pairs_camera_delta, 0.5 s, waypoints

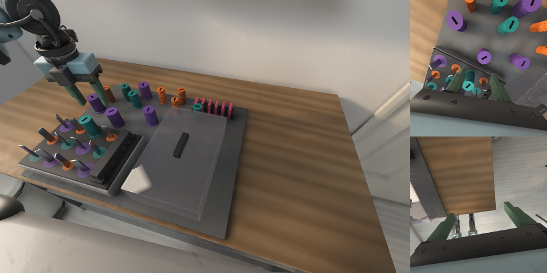R 330 -23 191, 0 61 79, 98 16 -12, 110. L -309 -100 463, 1 61 79, 100 0 -1, 54. Base. Head 11 52. Camera 1220, 0 -61 -79

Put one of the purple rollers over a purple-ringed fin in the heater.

R: position x=+0 y=+0 z=+0 | L: position x=+9 y=+0 z=+40 rotation rx=+0.1 ry=+0.2 rz=+0.5 | base forward=+0 left=+0 turn_left=+0.0 | head pan=-0.8 tilt=-0.2
